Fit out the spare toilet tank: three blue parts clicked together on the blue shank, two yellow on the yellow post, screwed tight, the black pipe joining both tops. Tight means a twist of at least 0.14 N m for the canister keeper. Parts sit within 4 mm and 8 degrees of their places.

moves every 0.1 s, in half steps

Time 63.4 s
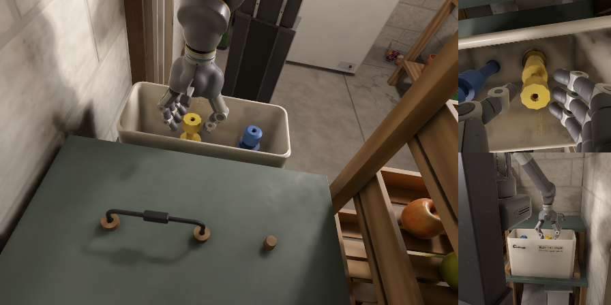C549 R498627378500600500401500514053t500461676i530536678m500538678r470537678e556479393

R498500501500394500500
R500498500500394500500e455474510
R500498500502394499500
R501500502502392499500
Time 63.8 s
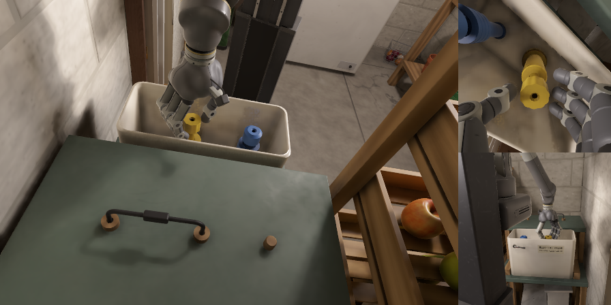C549 R498627378500600500423500436053t500461676i530536678m500538678r470537678e546473395

R500500500499392498500
R498500501499394498500e449480516
R498500501500394500500
R503500501500394500500
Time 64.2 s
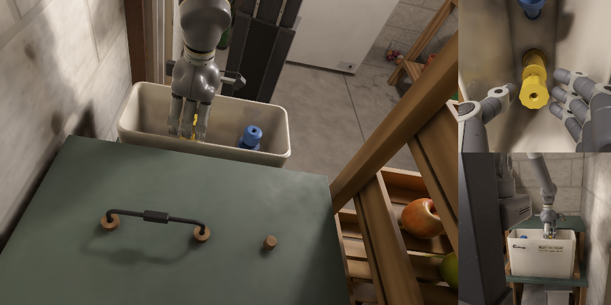C549 R498627378500600500496500400053t500461676i530536678m500538678r470537678e534468399

R500498500500394500500
R498500501500394500500
R500500500500394500500
R500500500500394500500e464494513
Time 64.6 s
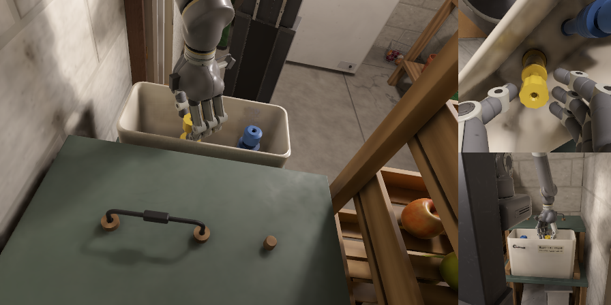C549 R498627378500600500571500430053t500461676i530536678m500538678r470537678e523465403

R500500500500394500500t500501500i500499500m500499500r500499500
R500500500500398500500t500509500i500491500m500491500r500491500
R500500500500404500500t500512500i500488500m500488500r500488500
R500500500500434500500t500512500i500488500m500488500r500488500
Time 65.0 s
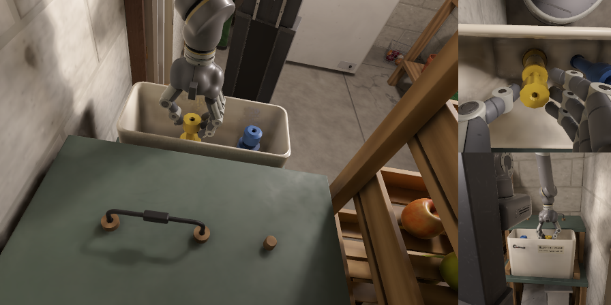C549 R498627378500600500600500497040t500467676i530527678m500531679r470528678e516465406

R500500500500472500500t500501500i500501500m500500499r500501500
R503500501500524500500t500505498i500501499m500497498r500502499
R503500501500576500500t500511495i500499498m500493497r500499498e526502490
R501500502502602499500t500514495i500496498m500492498r500496498
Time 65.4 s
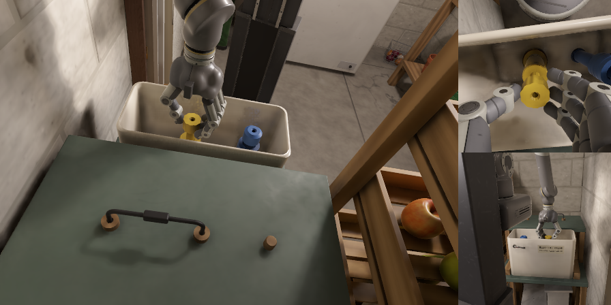C549 R498627378500600500595500467039t500469675i530526677m500531678r470526677e517465406

R502500499500608500500t500515496i500494499m500490498r500494499
R502500499500610500500e541506483
R504500499500610500500
R504500499500610500500i500498500m500487497r500498500
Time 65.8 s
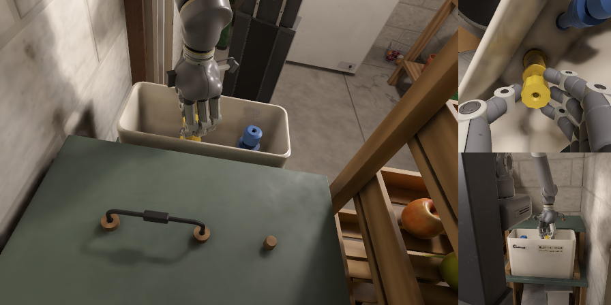C549 R498627379500600500549500413038t500470675i530521676m500532678r470522676e525466402

R503500497500610500500e553512481
R503500497500608500500
R503500495500608500500
R501500496500610500500
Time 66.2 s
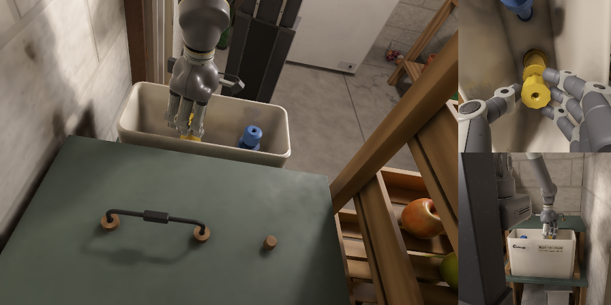C549 R498627379501600500458500409038t500470675i530520676m500532678r470520676e535469398

R501500496500610500500e563524480
R501500496501610502500
R499500496501608502500
R499500496500608500500
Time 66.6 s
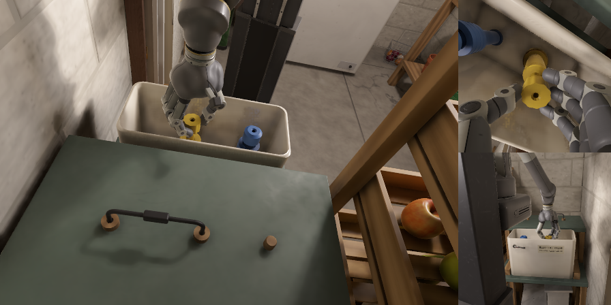C549 R499627379500600500408500460038t500471675i530520676m500532678r470520676e548474395

R497500497500610500500
R497500497500610500500
R497500499501606502500e549534491
R496500499501604502500
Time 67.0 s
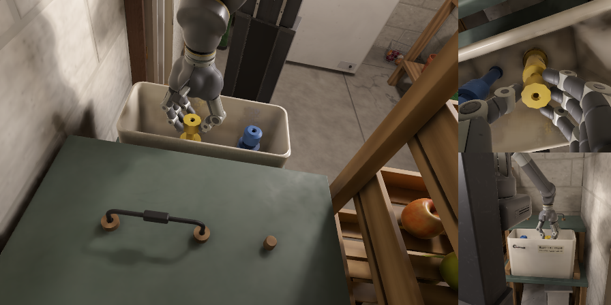C549 R499628378500600500409500540038t500471675i530520676m500532678r470520676e558481392

R496500499500604500500
R496500501498604501500
R496500501500602500500e538534494
R496500501500604500500
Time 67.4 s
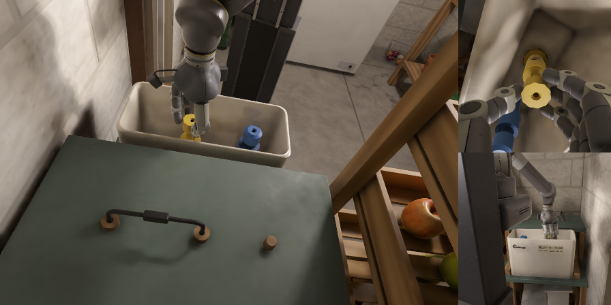C549 R499628378501600500474500596038t500471675i530520676m500532678r470520676e566488391

R497500503501604502500
R497500503501604502500t500514496i500499500m500486497r500499500
R497500503500602500500
R495500504500600500500
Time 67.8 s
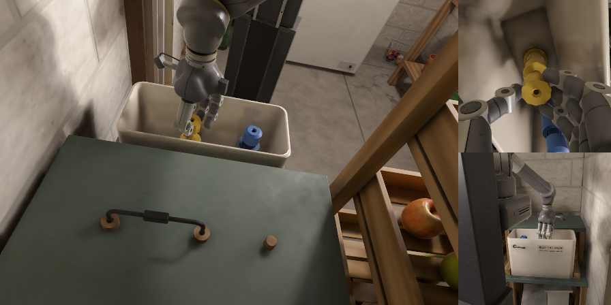C549 R499627377500600500549500587037t500471676i530520676m500531678r470520676e573495390

R492500507501600502500e525536498
R496500508500600500500e527536500
R498502507500584500500
R497502511502562499500
